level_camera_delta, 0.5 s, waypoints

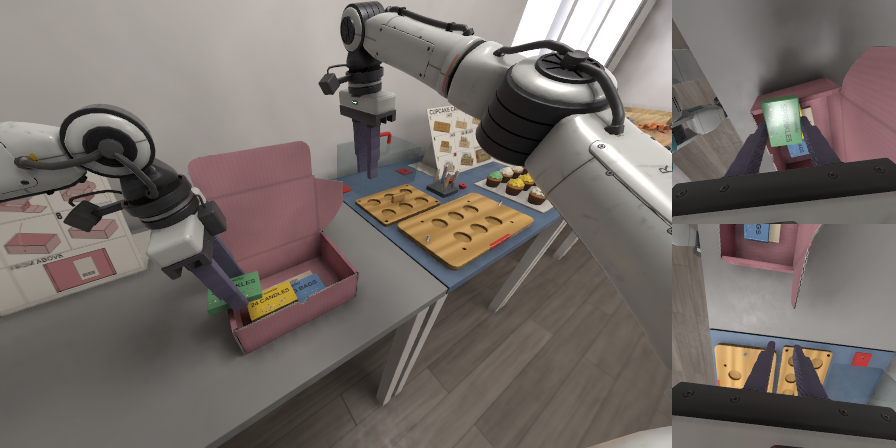R 76 217 511, 12 99 7, -50 0 87, 30. L -171 319 246, 19 98 7, -39 1 92, 54. Base. Camera 440, 0 60 80, 100 0 0

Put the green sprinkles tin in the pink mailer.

R500500500 L626503584501486500489 B500500500
